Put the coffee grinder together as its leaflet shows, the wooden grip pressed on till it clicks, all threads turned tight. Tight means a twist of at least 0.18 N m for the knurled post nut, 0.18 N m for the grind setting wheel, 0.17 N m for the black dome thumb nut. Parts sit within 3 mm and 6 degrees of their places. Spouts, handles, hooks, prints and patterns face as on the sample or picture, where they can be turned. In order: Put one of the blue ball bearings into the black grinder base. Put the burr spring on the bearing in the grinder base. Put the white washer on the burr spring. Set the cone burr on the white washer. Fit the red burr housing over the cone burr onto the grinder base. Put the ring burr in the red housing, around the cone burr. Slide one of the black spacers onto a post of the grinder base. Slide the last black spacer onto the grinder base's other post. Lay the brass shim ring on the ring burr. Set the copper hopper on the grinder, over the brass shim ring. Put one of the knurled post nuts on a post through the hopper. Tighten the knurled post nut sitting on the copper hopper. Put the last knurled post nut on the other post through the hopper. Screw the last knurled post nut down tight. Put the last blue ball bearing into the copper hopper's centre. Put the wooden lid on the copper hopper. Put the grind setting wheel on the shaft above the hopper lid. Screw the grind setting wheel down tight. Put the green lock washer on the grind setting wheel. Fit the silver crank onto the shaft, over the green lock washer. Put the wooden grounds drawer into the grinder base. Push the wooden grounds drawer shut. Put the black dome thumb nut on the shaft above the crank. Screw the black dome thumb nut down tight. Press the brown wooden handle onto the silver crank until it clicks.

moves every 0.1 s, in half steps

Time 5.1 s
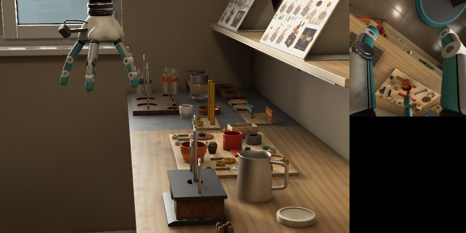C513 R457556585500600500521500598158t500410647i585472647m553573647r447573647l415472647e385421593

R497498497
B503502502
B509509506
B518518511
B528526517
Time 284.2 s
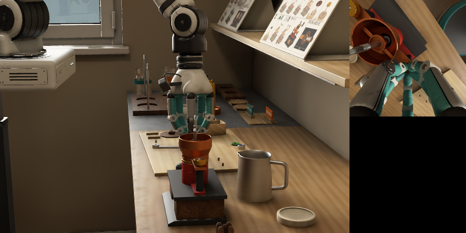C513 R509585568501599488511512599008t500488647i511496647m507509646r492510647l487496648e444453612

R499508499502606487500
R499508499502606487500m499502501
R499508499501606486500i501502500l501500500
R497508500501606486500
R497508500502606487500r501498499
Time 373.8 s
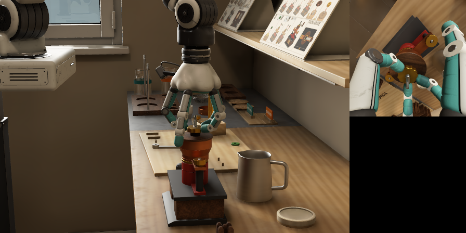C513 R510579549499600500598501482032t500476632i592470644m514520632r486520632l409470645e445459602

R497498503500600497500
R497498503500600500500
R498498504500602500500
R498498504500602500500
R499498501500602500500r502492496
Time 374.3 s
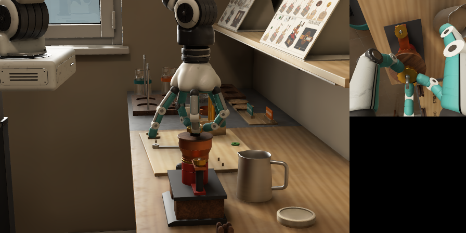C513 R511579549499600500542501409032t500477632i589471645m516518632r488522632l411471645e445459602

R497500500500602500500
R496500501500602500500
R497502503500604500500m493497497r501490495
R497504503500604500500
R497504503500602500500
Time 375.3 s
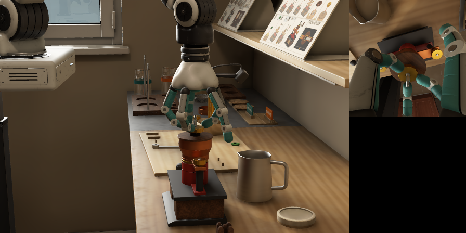C513 R510578549500600500409500458032t500476632i589471645m515519632r485519631l411471645e445458602

Rm492497496r503493496
hold
Rt500508496i501499500m491496495r504492495l499500500
Rt500513492i502499499m488491492r507488492l498500499
Rt500516490m487490490r509486490l499500499
Ri500500501
R497506503500502500500i499500501m486489489l501500500
R497506503500508500500
R497506503501518499500
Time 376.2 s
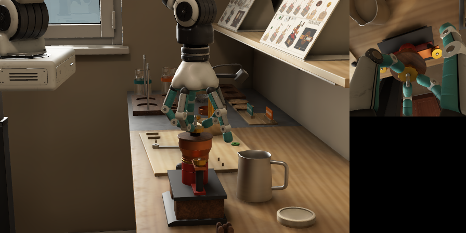C513 R510578549500600500408500461032t500477632i590471645m516519632r485520631l411471645e445458602

R497506503501530499500
R497506503500538500500
R499506501500542500500
R497506503500544500500m483491488r508485489
R497506503501544501500
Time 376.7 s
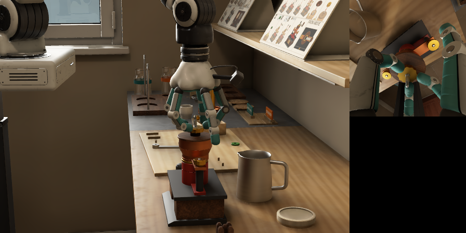C513 R510578549501600500400501496032t500477632i589471645m518516632r488522631l411471645e444458602

R497506505501544501500m481494489r506483489
R497506505500544500500
R497506505500544500500
R497506505500536500500
R497506503500526500500
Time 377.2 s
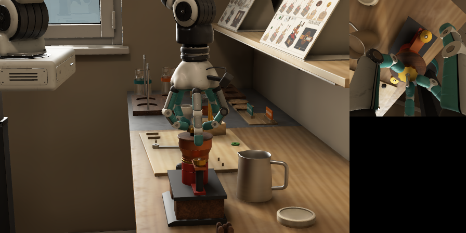C513 R510578549501600500405501531032t500477632i589471645m514519632r490523632l411471645e444458602

R497506503500516500500r503481488
hold
hold
R499498501500500500500
Rt501515489r502479488
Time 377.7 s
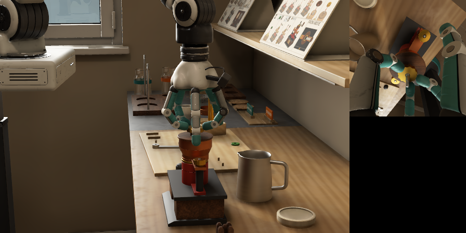C513 R510578549501600499406501533032t500477633i589471645m514519632r489523632l411471645e444458602

hold
hold
R499498501500500500500
hold
Rt501516489r501479487
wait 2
Rt500508495m493495495r503489494
Rt500500499m500499500r501500500
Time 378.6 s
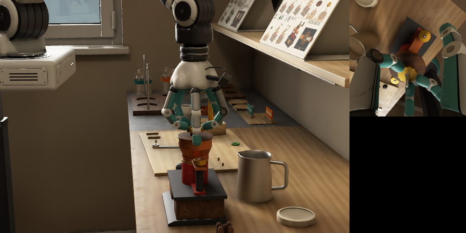C513 R510578548501600499405501532032t500476633i589471645m514519632r489523632l411471645e444458602

Rt500499500m500501500r500501500
Rt500499500m500501500r499501500
Rt500498500m500502500
Rt500498500i502500499m501502500r498501500l498500499
Rt500495500m503504500r497503500
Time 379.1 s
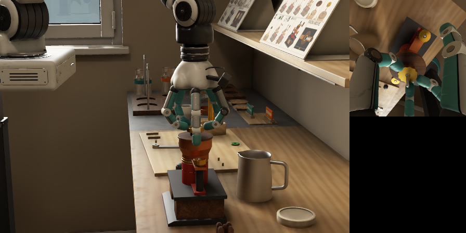C513 R510578549501600499406501533036t500474633i590471645m515521632r488524632l410471644e444458602

Ri508497495r497502500l492497496
Ri513496492r497500500l488496493
Ri515495490r497499500l487496492
Ri514496490l488496492
Ri509497493l491497493
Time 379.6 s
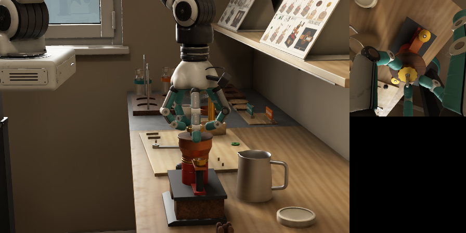C513 R510578549501600499406501533043t500470633i608465633m517524632r484524632l393465634e444458602

Ri506498495l493498494
hold
Ri502499498l497499497
hold
hold
R496500501500506500500
